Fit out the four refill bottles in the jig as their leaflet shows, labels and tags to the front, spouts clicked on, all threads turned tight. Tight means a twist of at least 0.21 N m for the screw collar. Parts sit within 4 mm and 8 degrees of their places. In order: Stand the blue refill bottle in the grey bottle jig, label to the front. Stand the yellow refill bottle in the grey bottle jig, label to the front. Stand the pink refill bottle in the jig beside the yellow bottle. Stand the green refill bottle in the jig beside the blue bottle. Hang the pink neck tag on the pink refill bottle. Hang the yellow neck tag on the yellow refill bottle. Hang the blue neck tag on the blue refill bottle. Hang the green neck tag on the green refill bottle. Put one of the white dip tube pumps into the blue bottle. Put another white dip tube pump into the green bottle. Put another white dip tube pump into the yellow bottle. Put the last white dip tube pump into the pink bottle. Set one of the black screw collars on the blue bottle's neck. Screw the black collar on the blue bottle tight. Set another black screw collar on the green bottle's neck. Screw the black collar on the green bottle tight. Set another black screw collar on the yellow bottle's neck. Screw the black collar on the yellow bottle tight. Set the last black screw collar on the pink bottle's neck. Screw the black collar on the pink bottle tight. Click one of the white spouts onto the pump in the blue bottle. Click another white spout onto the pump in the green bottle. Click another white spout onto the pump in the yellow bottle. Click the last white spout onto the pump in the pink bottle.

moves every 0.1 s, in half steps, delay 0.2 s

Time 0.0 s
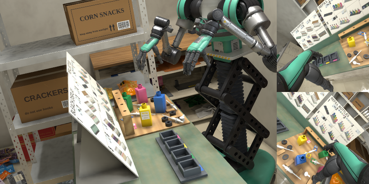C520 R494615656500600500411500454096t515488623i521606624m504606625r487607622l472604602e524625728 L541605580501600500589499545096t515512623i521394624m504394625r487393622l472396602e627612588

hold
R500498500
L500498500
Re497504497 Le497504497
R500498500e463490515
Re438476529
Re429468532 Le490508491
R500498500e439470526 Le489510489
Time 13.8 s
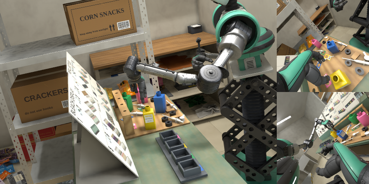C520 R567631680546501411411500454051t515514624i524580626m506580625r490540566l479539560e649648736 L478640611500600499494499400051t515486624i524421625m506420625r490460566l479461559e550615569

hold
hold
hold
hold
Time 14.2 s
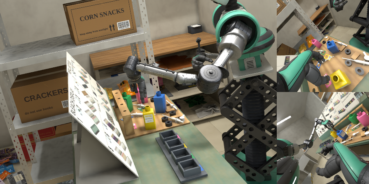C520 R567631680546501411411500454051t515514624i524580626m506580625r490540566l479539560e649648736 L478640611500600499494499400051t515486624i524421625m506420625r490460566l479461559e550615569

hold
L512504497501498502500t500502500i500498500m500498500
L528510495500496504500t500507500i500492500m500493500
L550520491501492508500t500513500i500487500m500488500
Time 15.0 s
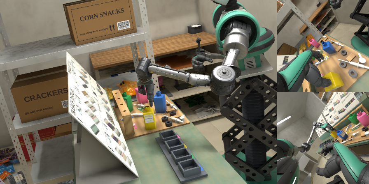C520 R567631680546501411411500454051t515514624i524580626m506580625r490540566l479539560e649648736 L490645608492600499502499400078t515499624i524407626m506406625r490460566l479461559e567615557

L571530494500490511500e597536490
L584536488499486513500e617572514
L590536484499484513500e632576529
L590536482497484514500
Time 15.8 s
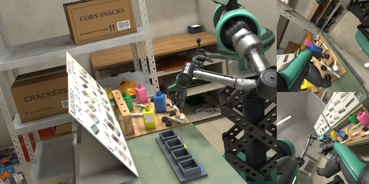C520 R567631680546501411411500454051t515514624i524580626m506580625r490540566l479539560e649648736 L518656604474597495519500402080t515501624i524406625m506406625r490460566l479461559e607628560

hold
hold
hold
hold
L498498505499508498500t500498500i500501500m500502500
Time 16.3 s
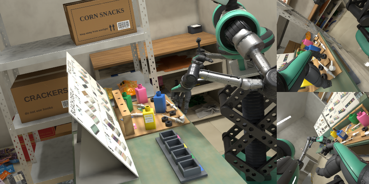C520 R567631680546501411411500454051t515514624i524580626m506580625r490540566l479539560e649648736 L521658603474596494520500402080t515501624i524406625m506406625r490460566l479461559e614629563

L494494511499520498500t500492500i500507500m500507500
L487490520500536496500t500487500i500512500m500512500
L479486530500550494500t500488500i500511500m500512500
L474482538499564492500t500495500i500501500m500502500
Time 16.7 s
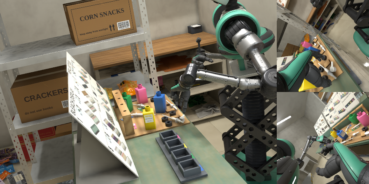C520 R567631680546501411411500454051t515514624i524580626m506580625r490540566l479539560e649648736 L520657605474597496511499401071t515496624i524410626m506410625r490460566l479461559e611628562

L471478541499570492500t501482498i499508499m500508498r500500498l500500498
L473480536499564492500t500498500i500503500m500502500r500501500l501500500e381426472
L478482530500556494500t501489499i500508500m500509499r500500499l500500499e397432485
L481486527498550494500t499507501i501499500m500499501r500500501l500500501e412468507
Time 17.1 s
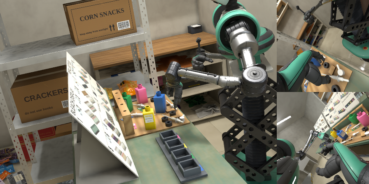C520 R567631680545501411411500455051t515514624i524580626m506580625r490540566l479539560e649648736 L515653613480598506468499405046t515481624i523420625m506420624r490460565l478461559e590620554

L478484530498552494500l500500501
L476482537498558494500i500497500
L472480543496566495500t500503500e397528571
L469478547494572496500e391500573
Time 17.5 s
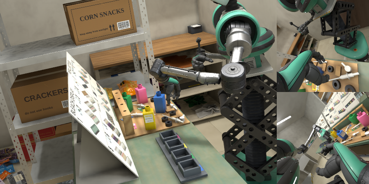C520 R567631680546501411411500454051t515514624i524580626m506580625r490540566l479539560e649648736 L511650619488599510435500424048t515484625i524421625m506421625r490460566l478461559e570613555

L467474547492574497500e395476572
L472476548490572497500e404448562
L475478544491568499500e413418552
L475480544491566499500e423398550
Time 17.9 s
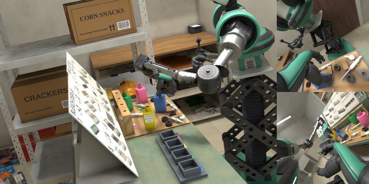C520 R567631680546501411411500454051t515514624i524580626m506580625r490540566l479539560e649648736 L505646628497599510407500464051t515486625i524420625m506420625r490460566l479461560e550615569

L475480544492568501500e428392563
L476480542492566501500e443398568
L478482537493560503500e457414566
L483486528494546502500e472438554
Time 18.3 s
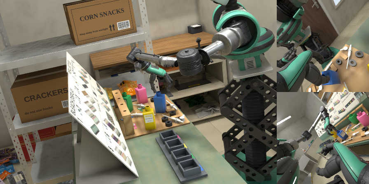C520 R567631680546501411411500454051t515514624i524580626m506580625r490540566l479539560e649648736 L500641637501600504401500511051t515486625i524420625m506420625r490460566l479461560e533597581

L488492518496530501500e483460539
L495496509498516501500
L497498503
hold
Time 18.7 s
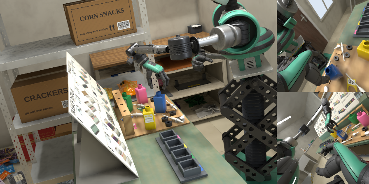C520 R567631680546501411411500454051t515514624i524580626m506580625r490540566l479539560e649648736 L496639642501600501408500539051t515486625i524420625m506420625r490460566l479461560e527583592

hold
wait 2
L499518498t500498500i500502500m500502500e499496503
L499538498498500501500t500494500i500505500m500505500e497496508
L497544499e496502510
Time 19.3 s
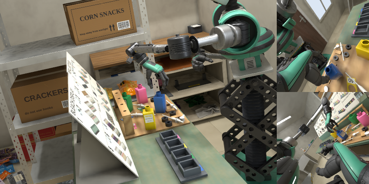C520 R567631680546501411411500454051t515514624i524580626m506580625r490540566l479539560e649648736 L496639642500600501408500540051t515486625i524420625m506420625r490460566l479461560e526583593

L497536499t500495500i500505500m500505500
L499522498t500496500i500505500m500505500
Lt500496500i500505500m500505500
Lt500496500i500505500m500505500
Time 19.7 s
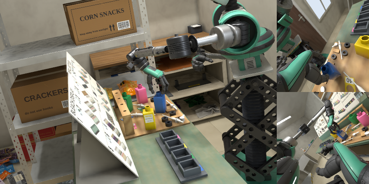C520 R567631680546501411411500454051t515514624i524580626m506580625r490540566l479539560e649648736 L496647641500600500408500540039t515480625i524426625m506426625r490460566l479461560e526584594

Lt500495500i500505500m500505500
Lt500495500i500505500m500505500
Lt500495500i500505500m500505500
Lt500495500i500505500m501505500
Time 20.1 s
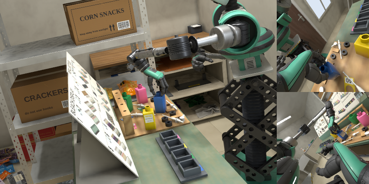C520 R567631680546501411411500454051t515514624i524580626m506580625r490540566l479539560e649648736 L496648641500600500408500540029t515476625i524431625m506432625r490460566l479461560e526584594

Lt500495500i500505500m501505500
Lt500500499i500505500m500501500
Lt500500499i500505500
Li500506500
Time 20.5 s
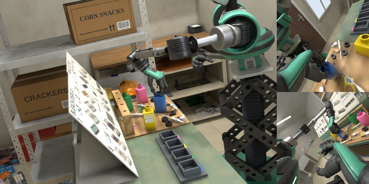C520 R567631680546501411411500454051t515514624i524580626m506580625r490540566l479539560e649648736 L496648641500600500408500540019t515472625i524438625m507437626r490460566l479461560e526584594

L500496500t500498499i500501499m500502499
L501490502t500492499i499501499m500504499r500500499l500500499
L501480497500496500500i499501499r500500497l501500497
L501472491500490500500t501491498i499503499
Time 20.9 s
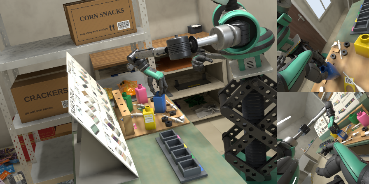C520 R567631680546501411411500454051t515514624i524580626m506580625r490540566l479539560e649648736 L496647641500600500408500540018t515473624i524442626m506437626r490460566l479461560e526584594

L504470477500476500500m500505498r500500497
L506472461500460500500t501491498i499504499r500500497l501500498
L508476443500442500500t500492498m500506497l501500498e533490431
L509482430500426500500r500500497l500500498e548490414
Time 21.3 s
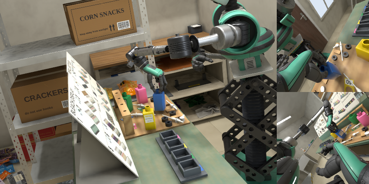C520 R567631680546501411411500454051t515514624i524580626m506580625r490540566l479539560e649648736 L496642639500600500404500530016t516470624i523441625m506437626r490460563l479461557e528582588

L510488421500416500500t500491498r500500497l500500498
L511492418502414499500
L511492418502414499500r500499497l500499498
L511492420502414499500t500490497i500504498l500499498
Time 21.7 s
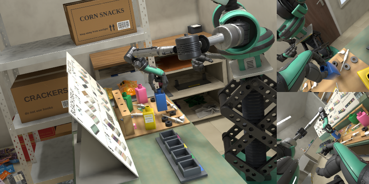C520 R567631680546501411411500454051t515514624i524580626m506580625r490540566l479539560e649648736 L498639625499600500402499478016t515471624i523441625m506438625r490460559l479461554e539581571

L511492420500412500500
L511492420500412500500t500489497r499499499l500499499
L511492420500414500500t501488497i499504499m499507498
L510492423500414500500i499505499r500498499l500499499
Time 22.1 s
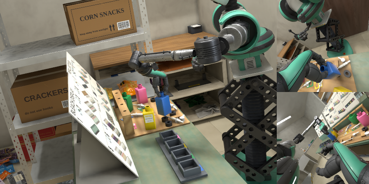C520 R567631680546501411411500454051t515514624i524580626m506580625r490540566l479539560e649648736 L501638608499600500433499426016t515471624i524442625m506437625r490459557l479460552e557583555

L510492423500414500500
L510492421502414499500m500507497
L510490421502414499500e603512477
Re500504500 L508490422500414500500e600518486
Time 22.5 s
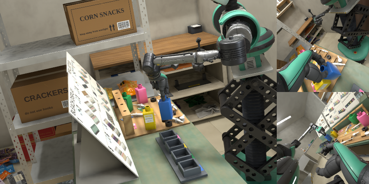C520 R567631680546501411411500454051t515514624i524580626m506580625r490540566l479539560e649648736 L503637595499600500479499402015t515470624i524442625m506437626r490458556l478459551e573585548

L508492424500414500500e596518492
L508492424501414502500e590512499
L510496421500414500500e583506504
L508496422498414501500e574504507
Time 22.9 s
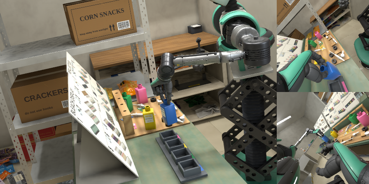C520 R567631680546501411411500454051t515514624i524580626m506580625r490540566l479539560e649648736 L505635577500600500546500411015t516470624i524442625m506438625r490457556l478459551e598588545

L508498422498414501500
L508498422500414500500
L508498422500412500500
L507498420500412500500e538486509
